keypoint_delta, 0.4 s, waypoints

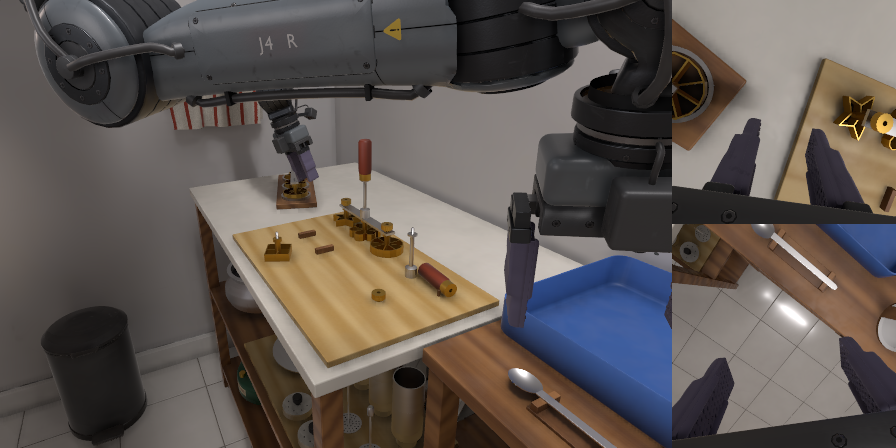R 179 180 266, 9 99 13, 96 -5 -27, 94. L -81 310 1074, 32 95 -1, 57 -20 -80, 42. Base. Camera 417, -1 38 92, 100 3 0

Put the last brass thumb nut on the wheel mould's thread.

R500500500 L521511364540480516505503482 B500500500
